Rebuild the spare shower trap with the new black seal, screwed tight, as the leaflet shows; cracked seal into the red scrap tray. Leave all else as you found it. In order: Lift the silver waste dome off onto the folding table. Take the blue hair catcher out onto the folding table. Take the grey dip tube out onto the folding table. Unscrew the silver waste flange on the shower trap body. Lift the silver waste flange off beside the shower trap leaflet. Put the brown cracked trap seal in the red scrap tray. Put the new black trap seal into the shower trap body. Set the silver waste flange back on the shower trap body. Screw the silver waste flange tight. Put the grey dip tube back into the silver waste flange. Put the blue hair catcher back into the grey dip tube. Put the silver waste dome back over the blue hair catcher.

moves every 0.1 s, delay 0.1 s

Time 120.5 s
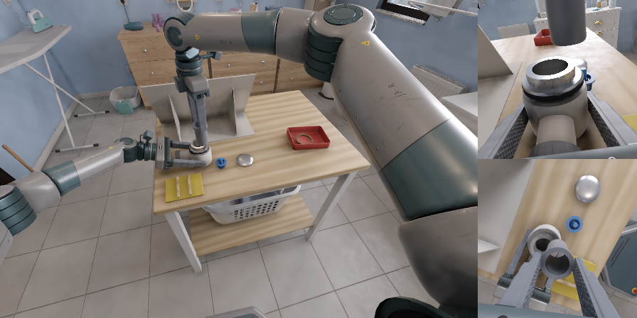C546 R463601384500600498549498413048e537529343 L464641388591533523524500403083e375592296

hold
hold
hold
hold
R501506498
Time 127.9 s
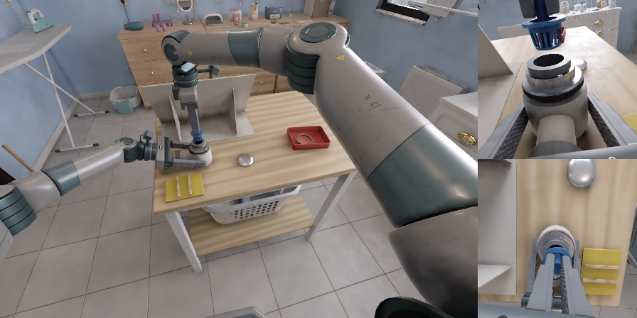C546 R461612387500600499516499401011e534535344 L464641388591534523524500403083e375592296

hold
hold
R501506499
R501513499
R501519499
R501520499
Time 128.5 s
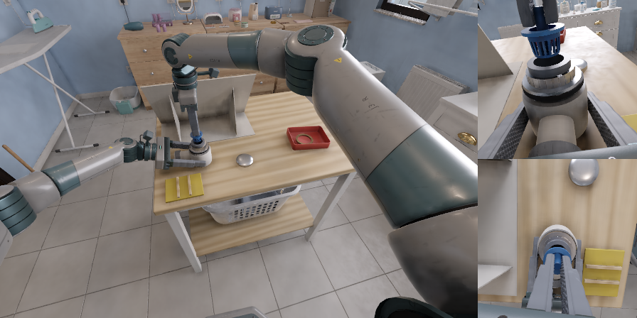C546 R461614387500600500516500401011e534537344 L464641388591534523524500403083e375592296

R501518499
R501514499
R501508499
hold
R501501498
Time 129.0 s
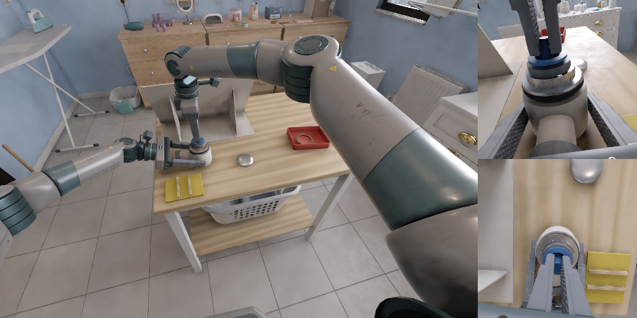C546 R461620387500600500516500401011e534540344 L464641388591533523524500403083e375592296

hold
hold
hold
R501499499500500500522
hold
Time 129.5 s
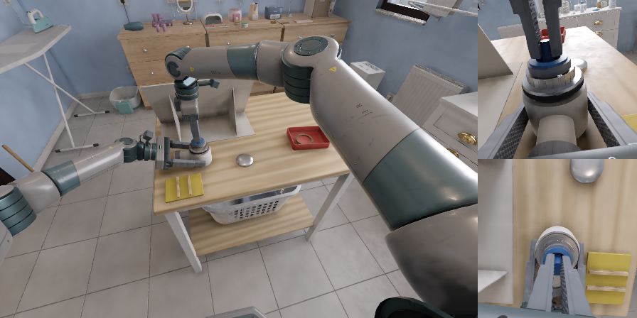C546 R461621387500600500516500401011e534540344 L464641388591533523524500403083e375592296

hold
R502499499
R502497499
R503486499
R507476499
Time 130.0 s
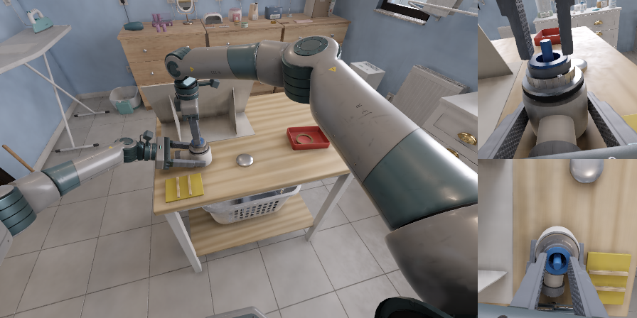C546 R461620387500600500516500401033e534539344 L464641388591534523524500403083e375592296

R523483499
R541498498
R556518498
R563530498500500501540
R564536497500500501540
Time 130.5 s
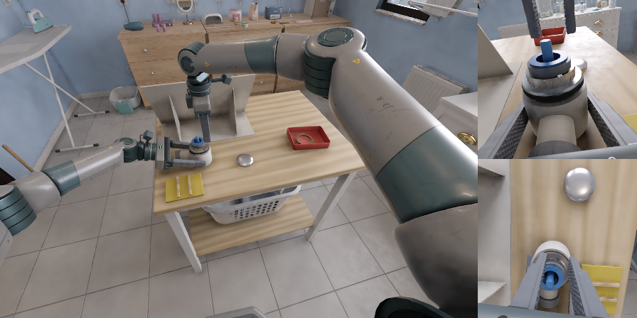C546 R475620387500600500516500401041e549537346 L464641388591533523524500403083e375592296

R564538497500500500540
R563538497499500500515
R561536497
R553531497e540513497
R540524497e529510497
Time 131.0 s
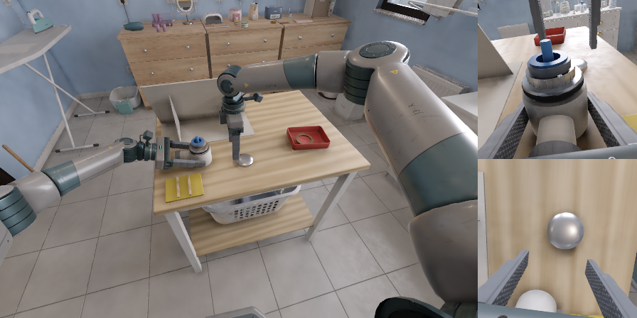C546 R498635386500600500516500401087e570544346 L464641388591534523524500403083e375592296

R525514498e516506498
hold
hold
hold
hold
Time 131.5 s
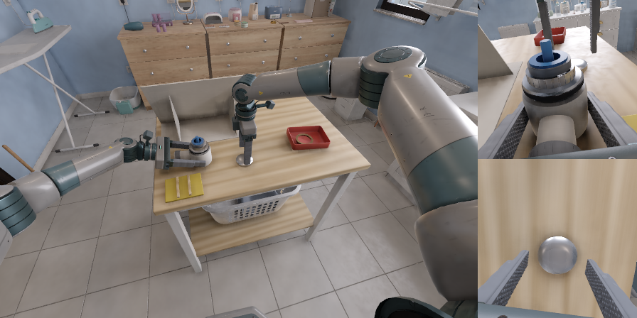C546 R504638386500600500516500401087e575544345 L464641388591534523524500403083e374592296

R501507499
R501515499
R501521499
R500521499501500500500
R500517499
R500513499
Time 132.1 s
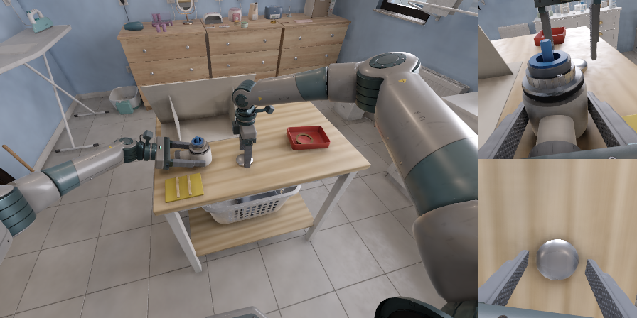C546 R504644386500600500516500401087e574548346 L464641388591534523524500403083e374592296

hold
hold
hold
hold
R501499499500500500460
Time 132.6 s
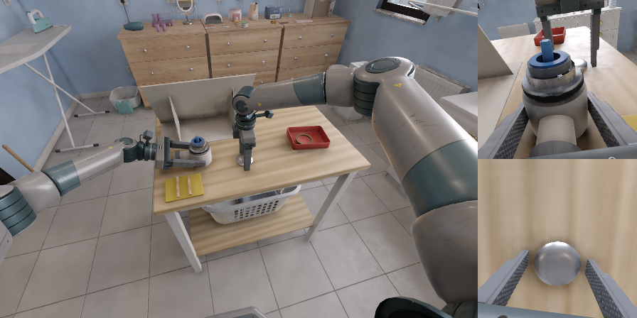C546 R504647386500600500516500401087e574549346 L464641388591534523524500403083e375592296

R501499499500500500460
R501499499500500500460
R500499499500500500490
R500499499500500500490
R500499499500500500490
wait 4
R500486499
R498472499
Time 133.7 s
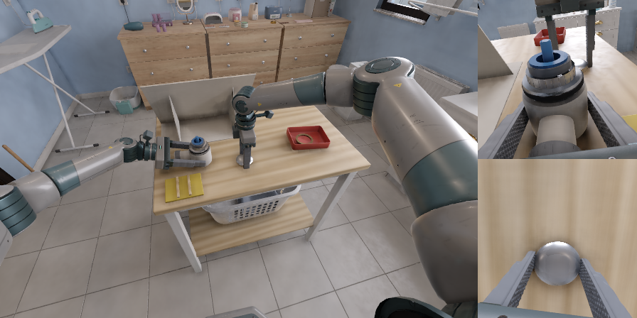C546 R504647386500600500516500401067e574549346 L464641388591534523524500403083e374592296

R492453499
R484443499
R471439499
R459442500
R448450500
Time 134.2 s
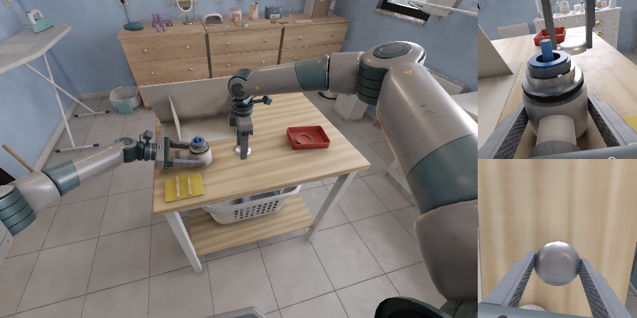C546 R499629386500600500516500401067e570539346 L464641388591534523524500403083e374592296

R442456500
R438462500
R435465500
R435472500
R438481500
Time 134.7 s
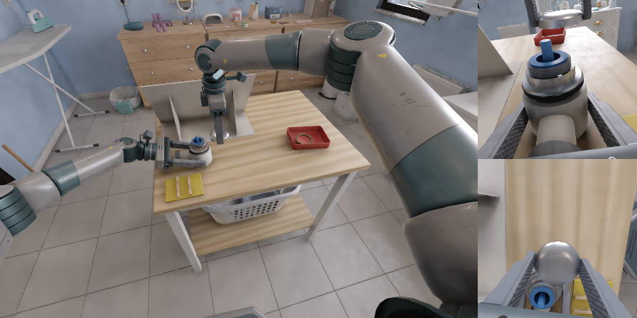C546 R476613387500600500516500401067e547533345 L464641388591533523524500403083e375592296

R453497499
R470510499
R487514499
hold
hold
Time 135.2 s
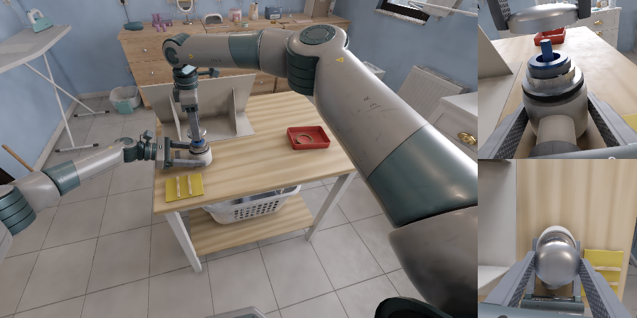C546 R461614387500600500516500401067e534536344 L464641388591534523524500403083e375592296

hold
hold
R501505499
R502510499
R502513499
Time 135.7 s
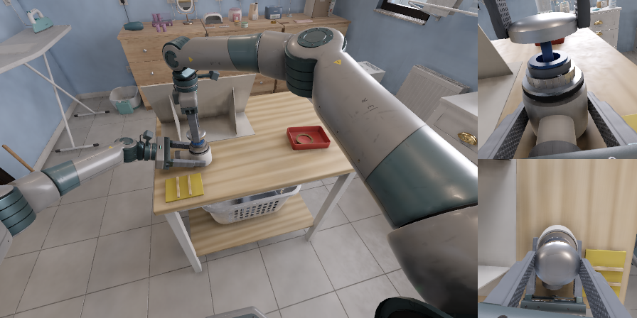C546 R461615387500600500516500401067e534537344 L464641388591534523524500403083e375592296

R502512499
R501508499
hold
hold
hold
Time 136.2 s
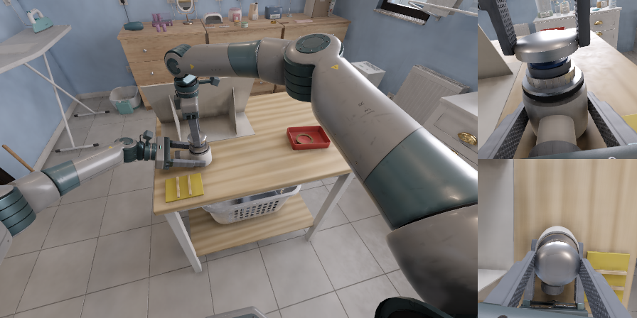C546 R461619387500600500516500401067e534539344 L464641388591533523524500403083e375592296

R501500499500500500520 L501499499500500500521
hold
hold
hold
R502496499 L500498499
R502486499 L492495496
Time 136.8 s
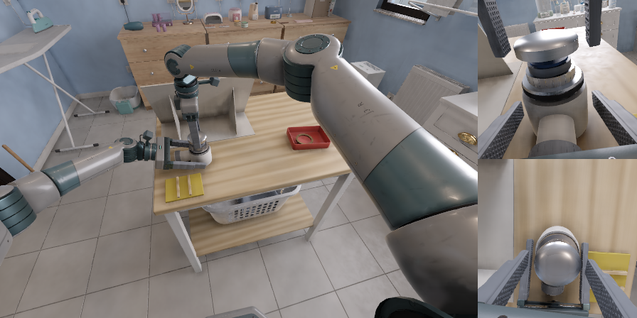C546 R461619387500600500516500401087e534539344 L464641388592533523524500403104e375592296

R502472499 L482490494
R501455499 L472483492
R501442499 L466476490
R501434499 L463467489
R501433498 L460458489
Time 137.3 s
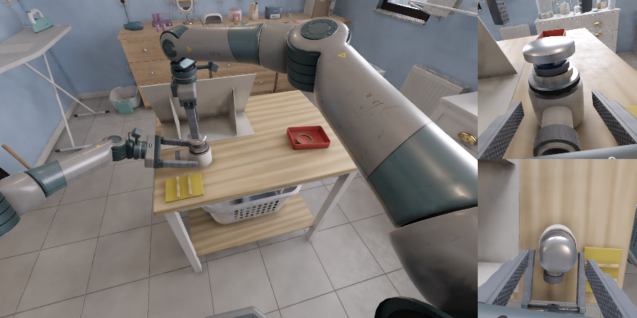C546 R461603387500600500516500401087e534530343 L454635385591533523524500403104e368588291

R501442498 L460452489
R502455498 L461450489
R502472498 L468457490
L475466492
R501495499 L486479494
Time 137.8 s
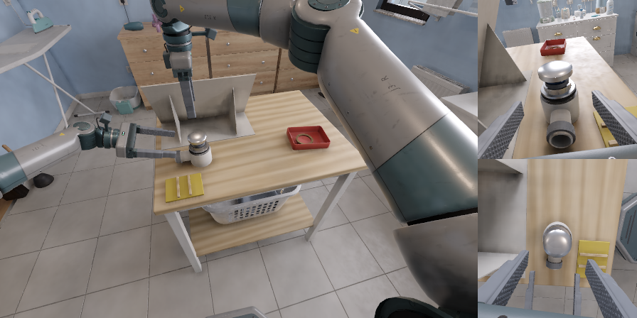C546 R461587387500600500516500401087e533522341 L440618382591534523524500403104e358578285

L493489497
hold
hold
hold
hold
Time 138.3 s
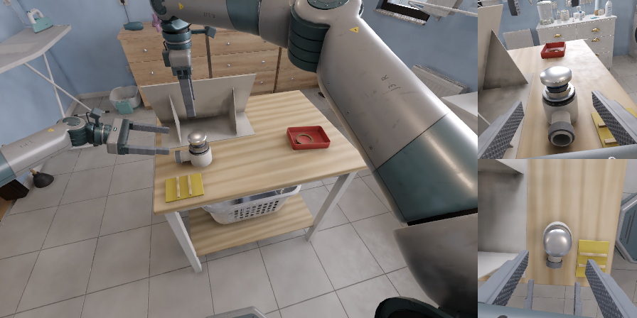C546 R461586387500600500516500401087e533522340 L438616381591533523524500403104e357577284

hold
hold
R502499499
hold
hold
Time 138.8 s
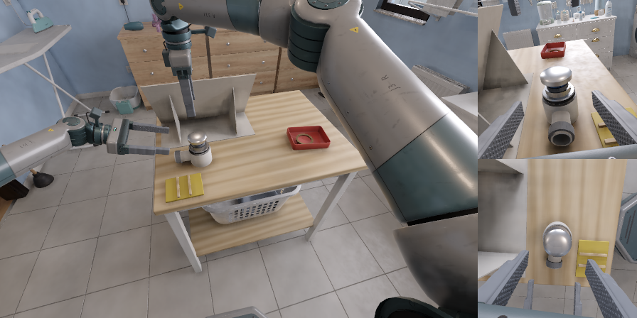C546 R461586387500600500516500401087e533522340 L438616381592533523524500403104e357577284

hold
R502499499
done
